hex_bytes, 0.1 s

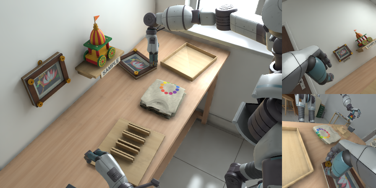R 67 1056 1350, 1 100 0, -9 0 -100, 23, tips 22 37 152, 34 80 154, 9 81 154. L -171 865 517, -56 64 53, 46 77 -44, 24, tips 21 -35 153, 30 -80 155, 6 -80 155. Base. Camera 1112, -1 71 71, 100 1 0

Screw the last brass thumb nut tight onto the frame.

8078088017FF8008F8FCE8048397ED7FF7E27FB8007E57FB800800800800800800CB9800800800800800800800800800800800800
